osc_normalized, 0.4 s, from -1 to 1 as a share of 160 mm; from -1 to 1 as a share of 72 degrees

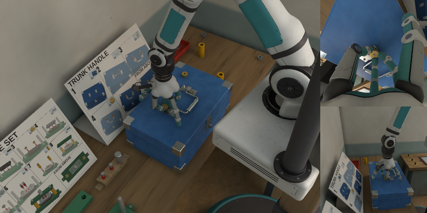R 452 103 175, 0 0 -100, 0 -100 0, 18, tips 0 -16 146, 92 -30 144, 14 12 146, -6 15 146, -91 -30 144. Base. Camera -197 744 1213, 48 -45 -75, -73 -68 -5

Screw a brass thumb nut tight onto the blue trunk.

[-0.012, 0.001, -0.006, -0.002, 0.004, 0.008, 0.97, 0.006, 0.000, 0.000, -0.010, 0.003, 0.004, -0.008, 0.009, -0.006, -0.008, -0.006, 0.001, 0.000, 0.000, 0.000, 0.000, 0.000, 0.000]
